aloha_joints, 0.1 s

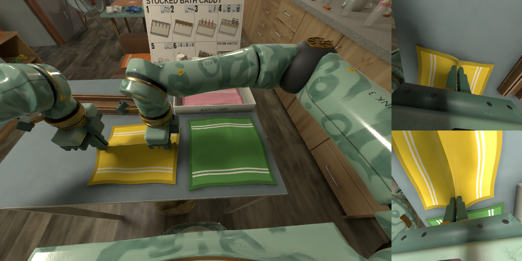R joints 102 2 -92 101 -123 106 -21, 384 67 46, -1 0 -100, 100 -6 -1, 4. L joints 82 64 -71 131 125 -119 13, 394 261 46, 1 0 -100, 100 -5 1, 4. Torso joints 257. Base. Head -4 55. Camera 173 -5 410, 57 -4 -82, -7 -100 0
[1.439, 1.111, -1.237, 2.284, 2.187, -2.082, 0.228, 0.04, 1.772, 0.031, -1.609, 1.762, -2.154, 1.856, -0.373, 0.04, 0.257, 0.000, 0.000, 0.000, -0.069, 0.958]

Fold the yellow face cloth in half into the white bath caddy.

[1.492, 1.111, -1.240, 2.282, 2.253, -2.114, 0.251, 0.01, 1.804, 0.033, -1.590, 1.762, -2.129, 1.878, -0.387, 0.02, 0.257, 0.000, 0.000, 0.000, -0.066, 0.958]
